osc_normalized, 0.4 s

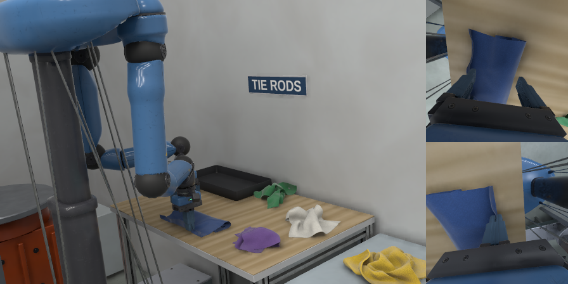R 265 -58 880, 0 0 -100, -100 2 0, 2. L 335 58 921, 0 0 -100, 100 -1 0, 88. Base. Camera -632 -1452 1544, 58 78 -22, 79 -61 -9

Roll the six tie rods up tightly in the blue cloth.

[0.000, 0.000, 0.000, 0.000, 0.000, 0.000, 1.00, 0.099, -0.006, -0.102, 0.000, 0.000, 0.000, -0.88, 0.000, 0.000, 0.000]
